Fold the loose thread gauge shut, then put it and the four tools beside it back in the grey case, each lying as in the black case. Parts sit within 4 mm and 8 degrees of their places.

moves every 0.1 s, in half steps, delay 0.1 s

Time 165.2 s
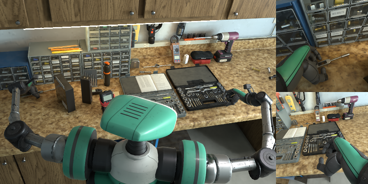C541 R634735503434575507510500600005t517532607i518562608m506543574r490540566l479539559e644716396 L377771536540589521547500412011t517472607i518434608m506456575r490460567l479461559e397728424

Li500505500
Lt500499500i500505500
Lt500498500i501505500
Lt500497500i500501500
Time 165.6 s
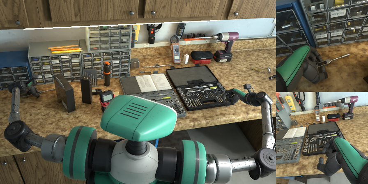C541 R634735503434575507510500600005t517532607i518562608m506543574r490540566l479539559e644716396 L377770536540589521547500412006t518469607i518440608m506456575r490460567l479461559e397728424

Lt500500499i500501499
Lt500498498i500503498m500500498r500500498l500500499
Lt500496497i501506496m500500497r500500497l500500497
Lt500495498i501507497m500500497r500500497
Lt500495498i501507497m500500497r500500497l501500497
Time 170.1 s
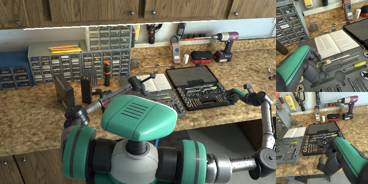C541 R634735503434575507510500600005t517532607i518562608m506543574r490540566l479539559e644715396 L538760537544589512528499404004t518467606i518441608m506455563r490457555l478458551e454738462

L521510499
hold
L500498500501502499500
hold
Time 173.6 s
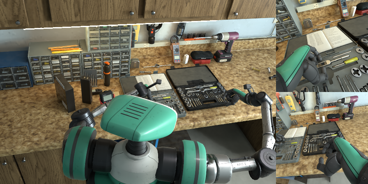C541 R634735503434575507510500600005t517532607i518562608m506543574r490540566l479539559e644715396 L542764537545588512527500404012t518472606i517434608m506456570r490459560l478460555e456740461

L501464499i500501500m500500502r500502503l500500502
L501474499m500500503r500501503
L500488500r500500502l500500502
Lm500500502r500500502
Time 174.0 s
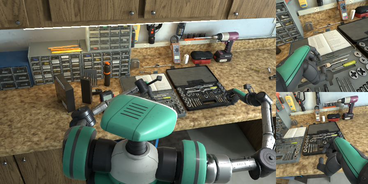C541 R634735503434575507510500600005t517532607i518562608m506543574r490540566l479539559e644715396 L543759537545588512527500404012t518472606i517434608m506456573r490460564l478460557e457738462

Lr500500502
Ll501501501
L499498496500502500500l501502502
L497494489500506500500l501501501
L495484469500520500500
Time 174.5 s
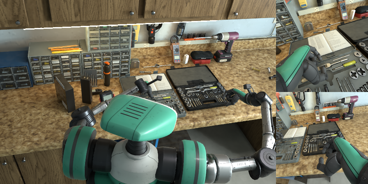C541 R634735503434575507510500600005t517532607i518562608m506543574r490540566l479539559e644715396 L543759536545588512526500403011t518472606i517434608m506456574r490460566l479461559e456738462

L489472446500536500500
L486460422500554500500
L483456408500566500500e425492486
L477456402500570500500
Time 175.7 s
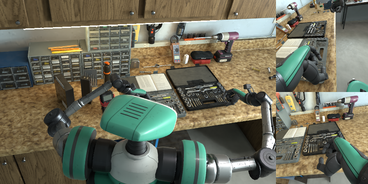C541 R634735503434575507510500600005t517532607i518562608m506543574r490540566l479539559e644715396 L528737481524589463415501447012t518472606i517434608m506456574r490460566l479461559e428736454

L496480462497528500500
L499488482497514500500
hold
hold
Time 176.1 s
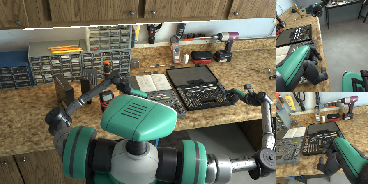C541 R634735503434575507510500600005t517532607i518562608m506543574r490540566l479539559e644715396 L527735475519589459409500459012t518472606i517434608m506456574r490460566l479461559e429735455

hold
hold
B499498504
L500500500 B498495511
B497491520
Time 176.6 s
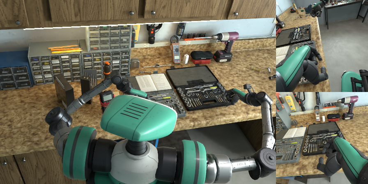C541 R634735504434575506509500600005t517532607i518562608m506543574r490540566l479539559e644715398 L526735475519589459409500458012t518472606i517434608m506456574r490460566l479461559e429735454

B496487528
B495483535
B494480543
B493477550
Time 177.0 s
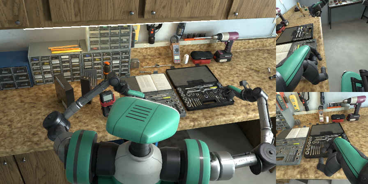C541 R627735512433575500499500600005t517532607i518562608m506543574r490540566l479539559e648715407 L523735473523589461414500450012t518472606i517434608m506456574r490460566l479461559e429735443

B492474557
B491470563
B491468569
B490465574
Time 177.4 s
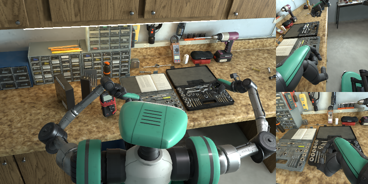C541 R615735523434575490484500599005t517532607i518562608m506543574r490540566l479539559e652715425 L518735470529589465422500437012t518472606i517434608m506456574r490460566l479461559e430735423

B490463578
B489461583
B489460586
B489459588
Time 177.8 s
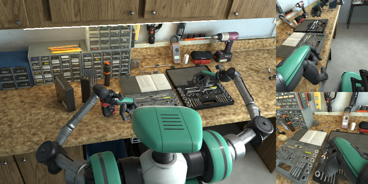C541 R595735537438575475463500593005t517532607i518562608m506543574r490540566l479539559e652715449 L513735463536589472438500422012t518472606i517434608m506456574r490460566l479461559e437735397

B489457589
B489457591
B489457591
B489458590
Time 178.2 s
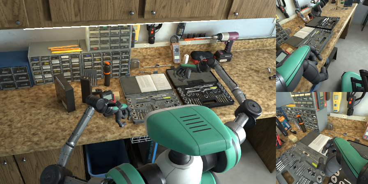C541 R570735546446575461441500581005t517532607i518562608m506543574r490540566l479539559e647715476 L508735454542589482459500409012t518472606i517434608m506456574r490460566l479461559e451736371

B489458589
B489459587
B489460584
B489462581
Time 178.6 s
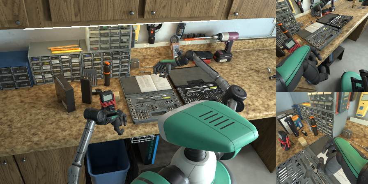C541 R540735549459575448421500562005t517532607i518562608m506543574r490540566l479539559e635715499 L506735443545589494485500401012t518472606i517434608m506456574r490460566l479461559e470736350

B490464577
B491467572
B491469566
B492472560
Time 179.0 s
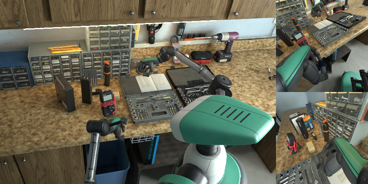C541 R518735545470575440410500544005t517532607i518562608m506543574r490540566l479539559e621715516 L506735435545589503506500400012t518472606i517434608m506456574r490460566l479461559e490735337

B492475554
B493478547
B494481540
B496485532
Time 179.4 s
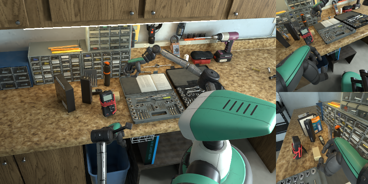C541 R505735541478575437406500533005t517532607i518562608m506543574r490540566l479539559e610715526 L507735430545589508518500402012t518472606i517434608m506456574r490460566l479461559e505735330

B497489524
B497493515
B498497507
hold
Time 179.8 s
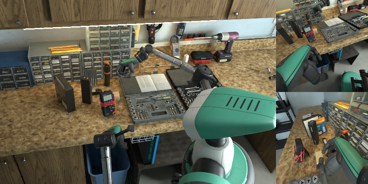C541 R499735539482574436404500527005t517532607i518562608m506543574r490540566l479539559e606715529 L507735428544589511524500403012t518472606i517434608m506456574r490460566l479461559e510736328

hold
hold
hold
hold
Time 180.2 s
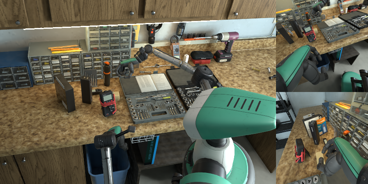C541 R499735538482575436404500527005t517532607i518562608m506543574r490540566l479539559e606715529 L507735428544589511524500403012t518472606i517434608m506456574r490460566l479461559e510735328

hold
hold
hold
R506500506501504499500t500498500i500502500
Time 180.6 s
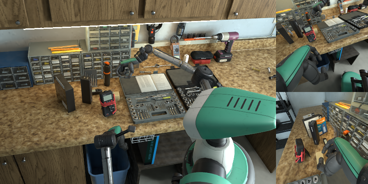C541 R499735538482575436404500527005t517532607i518562608m506543574r490540566l479539559e606715529 L507735428544589511524500403012t518472606i517434608m506456574r490460566l479461559e510735328

R517502514501512499500t500493500i499507500
R538508533506528497500t499487500i498512500
R557514553510544496500t498488500i498512500
R574520573514558492500t498492500
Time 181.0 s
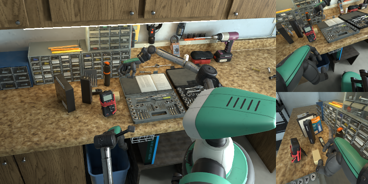C541 R507737547470578445412500548024t516520607i516575608m506544574r490540566l479539559e617711528 L507735428544589511524500403012t518472606i517434608m506456574r490460566l479461559e510735328

R579522585514564489500
R578526592513566487500
R569528594511564489500t501499500
R562530593510562487500
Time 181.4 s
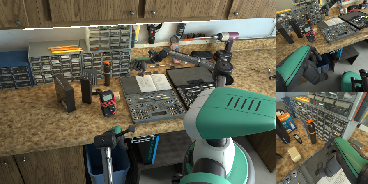C541 R520742564458584466438501578027t516518607i516576608m506544574r490540566l479539559e632700524 L508735428544589511524500403012t518472606i517434608m506456574r490460566l479461559e510735328

R560528590509560486500
R561526594506562483500
R559524598504566482500e490504504
R557524598503566483500
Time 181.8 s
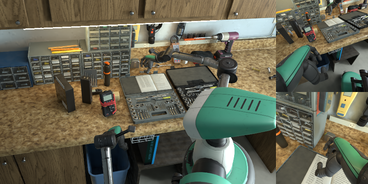C541 R532747583457590488476502597028t516517607i516576608m506544574r490540566l479539559e632697523 L507735428544589511524500403012t518472606i517434608m506456574r490460566l479461559e510735328

R554526596503564483500
R557530596502564482500
R558536597500564483500
R558546594499560484500
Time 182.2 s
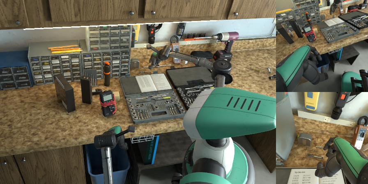C541 R545754606467594508525501597028t516517607i516576608m506544574r490540566l479539559e625704526 L507735428544589511524500403012t518472606i517434608m506456574r490460566l479461559e510735328

R558556588496556484500
R553558577496548487500
R544552563496540490500
R531536540497528491500
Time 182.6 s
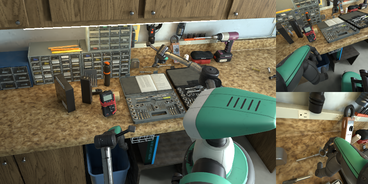C541 R556764621477596513553501585028t516517607i516576608m506544574r490540566l479539559e612717528 L507735428544589511524500403012t518472606i517434608m506456574r490460566l479461559e510735328

R517522520497518494500
hold
hold
hold
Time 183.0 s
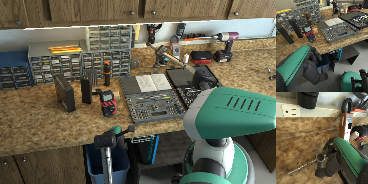C541 R557766623480597514557500582028t516517607i516576608m506544574r490540566l479539559e606720528 L507735428544589511524500403012t518472606i517434608m506456574r490460566l479461559e510735328

hold
R500502500
R501504501
R503508503501500499500
R503510503
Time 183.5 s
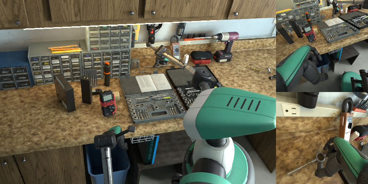C541 R557767623480597514557500582028t516517607i516576608m506544574r490540566l479539559e606720528 L507735428544589511524500403012t518472606i517434608m506456574r490460566l479461559e510735328

R501512501
R501510501
R500510500
R501510499
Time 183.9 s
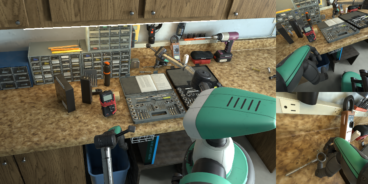C541 R557769623480597514557499582028t516517607i516576608m506544574r490540566l479539559e606721528 L507735428544589511524500403012t518472606i517434608m506456574r490460566l479461559e510735328

R501512499
R500510500
R500510500
R500510500
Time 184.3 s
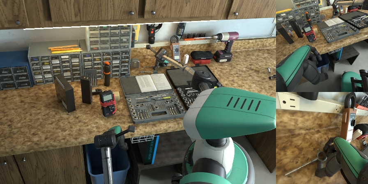C541 R557771623480597514557500582028t517517607i516576608m506544574r490540566l479539559e606722528 L507735428544589511524500403012t518472606i517434608m506456574r490460566l479461559e510735328

R500500500t499500500
hold
hold
hold
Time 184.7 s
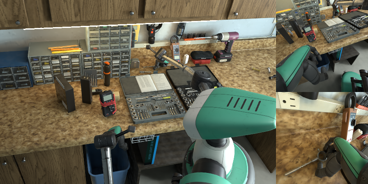C541 R557771623480597514557500582028t516517607i516576608m506544574r490540566l479539559e606722528 L507735428544589511524500403012t518472606i517434608m506456574r490460566l479461559e510736328

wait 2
R500496500499500499500t501503500i501497500
R500492500t501505500i501495500
R500492500t501505500i501495500
Ri500495500
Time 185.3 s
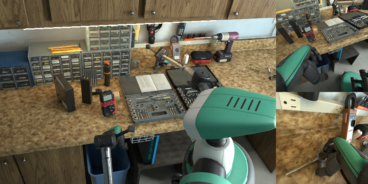C541 R557770623481597514557500582021t516521607i517572608m506544574r490540566l479539559e605722528 L507735428544589511524500403012t518472606i517434608m506456574r490460566l479461559e510735328

Ri500495500
Ri500495500
Rt500497499i500499499
Rt500500499i501498498m500500499r500500499l500500499
Rt500504499i501496498m500500497r500500497l500500497
Rt500505499i501495498l501500497
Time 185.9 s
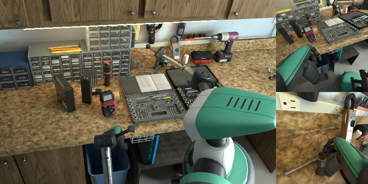C541 R557770623481597514557500582020t517521606i517568607m506544574r490540565l479539559e605722528 L507735428544589511524500403012t518472606i517434608m506456574r490460566l479461559e510735328

Rt500505499i500494499m500500497r500500497
Rt501505498i501493498m500500497r500500497l501501498
Rt500505498m500500497l500500498
R500498500t500505498m500500497r500500497l500500498
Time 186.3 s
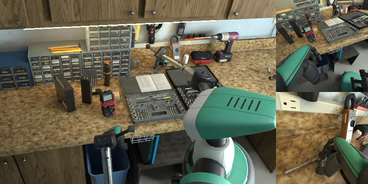C541 R557770623481597514557500582017t518523607i517567607m506544570r490540561l479540555e605722528 L507735428544589511524500403012t518472606i517434608m506456574r490460566l479461559e510735328

R500496500m500500497r500501497l500500498
R501488499
R500474497500498500500m500500497r500501498l500501498
R500462486500488500500
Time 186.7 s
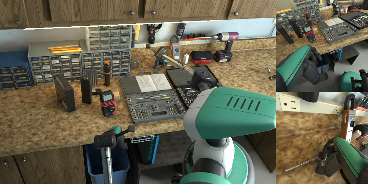C541 R558769623481597514557500582017t518524607i517567608m506544566r490541558l479540553e606721528 L507735428544589511524500403012t518472606i517434608m506456574r490460566l479461559e510736328

R499456465500474503500
R499452439501456501500m500501498r500501499l500501499
R497452414500440500500
R496460401497430500500e597378467
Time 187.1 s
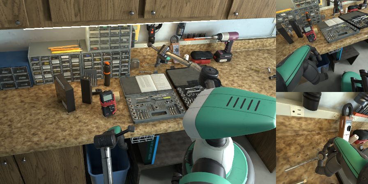C541 R556759612478597509533498595017t518524607i517567608m506545563r490542557l478541551e623706527 L507735428544589511524500403012t518472606i517434608m506456574r490460566l479461559e510735328

R497470402496426501500t499504498r500501499e580402462
R497480417496424501500
R497488431497424500500
R495492441497424500500
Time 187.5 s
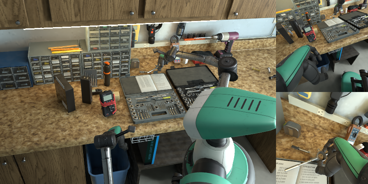C541 R556755596477597498488500599017t518524607i517568608m506545563r490542556l478541551e636691520 L507735427544589511524500403012t518472606i517434608m506456574r490460566l479461559e510735328

R492494443499424501500
R494492445499426501500
R494494445499428501500
R494494448499430501500
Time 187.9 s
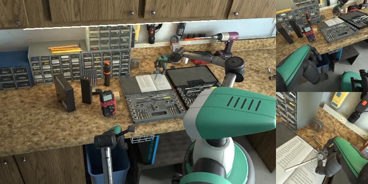C541 R555754584482597486442500581017t517524607i517568608m506545563r490542556l478541551e642693517 L507735428544589511524500403012t518472606i517434608m506456574r490460566l479461559e510735328

R491494445499428501500
R491496445499426501500
R490498440499424501500
R490502440500424500500
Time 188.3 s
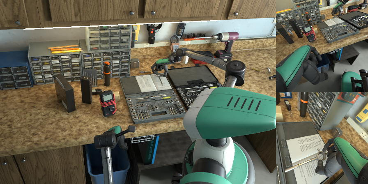C541 R554754573490597479410501544017t517524607i517568608m506545563r490542556l478541551e642699519 L507735428544589511524500403012t518472606i517434608m506456574r490460566l479461559e510735328

R487506438500424500500
R485510436499424501500
R485512436499426501500
R485512436499426499500
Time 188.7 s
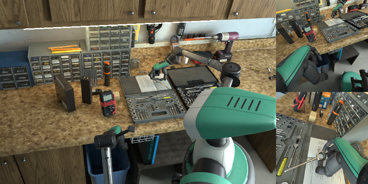C541 R551756559503597477401500487017t517524607i517568608m506545563r490542556l478541551e636703522 L507735428544589511524500403012t518472606i517434608m506456574r490460566l479461559e510735328

R487512435499426499500
R484512429500426500500
R481514421500430500500
R479516412499432499500
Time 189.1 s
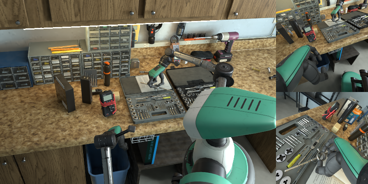C541 R549758547513597482416501446017t517524607i517568608m506545563r490542556l478541551e628707526 L507735428544589511524500403012t518472606i517434608m506456574r490460566l479461559e510735328

R480516408499436499500
R484514421497448500500
R489508449500468500500
R495504477500484500500t498504497
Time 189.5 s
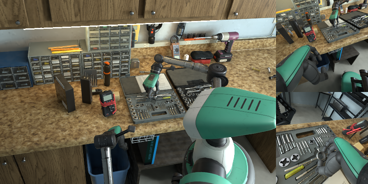C541 R545761530520597488446501416017t517524607i517568608m506545563r490542556l478541551e622709527 L507735428544589511524500403012t518472606i517434608m506456574r490460566l479461559e510735328

R499500493
hold
hold
R501500501499500501500
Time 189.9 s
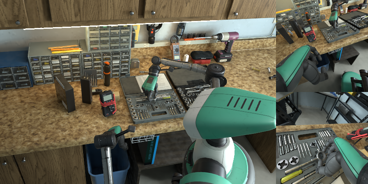C541 R545762529520597489448501415017t517524607i517568608m506545563r490542556l478541551e622709527 L507735428544589511524500403012t518472606i517434608m506456574r490460566l479461559e510735328

R501502501500500503500
R503504500
R503506500
R501508501
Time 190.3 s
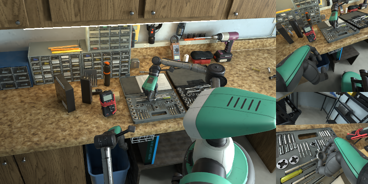C541 R546763529519598489448500415017t517524607i517568608m506545563r490542556l478541551e622709527 L507735428544589511524500403012t518472606i517434608m506456574r490460566l479461559e510735328

R500496500
hold
hold
hold
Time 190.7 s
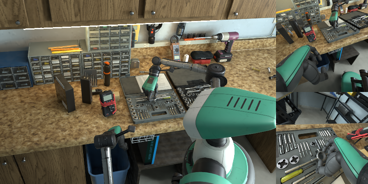C541 R546762529519598489448500415017t516524607i517568608m506545563r490542556l478541551e622709527 L507735428544589511524500403012t518472606i517434608m506456574r490460566l479461559e510735328

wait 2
R500500500
R501504501500500503500
R501508501
R501510501
R500510500
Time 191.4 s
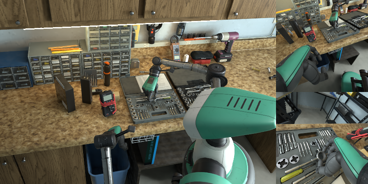C541 R546763530518598489448500415017t516524607i517568608m506545563r490542556l478541551e623709527 L507735428544589511524500403012t518472606i517434608m506456574r490460566l479461559e510735328

R500510500
R501508499
R501508499
R501508499
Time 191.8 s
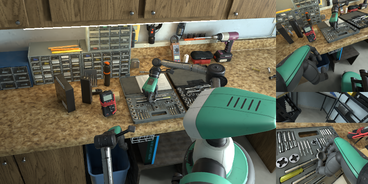C541 R546766530518598489448500415017t516524607i517568608m506545563r490542556l478541551e622709527 L507735428544589511524500403012t518472606i517434608m506456574r490460566l479461559e510735328

R500508500
R500498500
hold
hold
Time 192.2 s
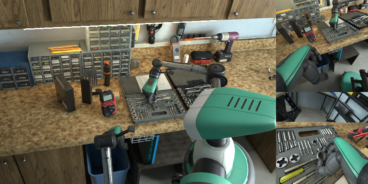C541 R546766530518598489448500415017t517524607i517568608m506545563r490542556l478541551e622709527 L507735428544589511524500403012t518472606i517434608m506456574r490460566l479461559e510735328

hold
hold
hold
Rt499503499i501494498
Rt500501499i500498499
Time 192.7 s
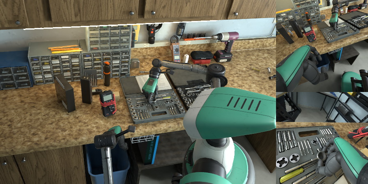C541 R546766530518598489448500415017t517524607i517568608m506545563r490542556l478541551e622709527 L507735428544589511524500403012t518472606i517434608m506456574r490460566l479461559e510735328

Rt500499500i500501500
R500500500t500498500
Rt500497500i500503500m500500501
Rt500496500i500504500
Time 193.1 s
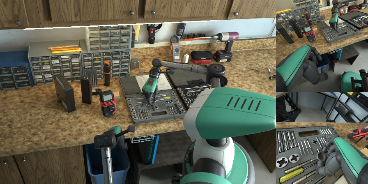C541 R546766530518598489448500415020t517523607i517569608m506545563r490542556l478541551e622709527 L507735428544589511524500403012t518472606i517434608m506456574r490460566l479461559e510735328

Rt499495500i499505500
hold
R500498500t499497500
R500492500
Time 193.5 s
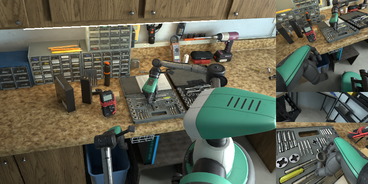C541 R546766530518598489448500415026t516518606i516574608m506545564r490542556l478541551e622709527 L507735428544589511524500403012t518472606i517434608m506456574r490460566l479461559e510735328

R500484500t500499500
R500470500t500501500m500499503r500498502l500499502
R500464500t501502500m500499506r500498506l500499503
R500472500m500500506
